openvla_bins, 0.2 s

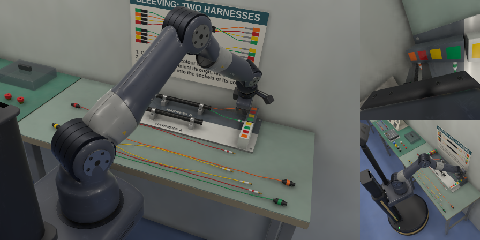R 247 -39 1253, 14 49 86, -33 84 -42, 11. Base. Camera 691, 6 -83 -55

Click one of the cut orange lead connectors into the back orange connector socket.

125 123 121 128 129 129 26 128 128 128
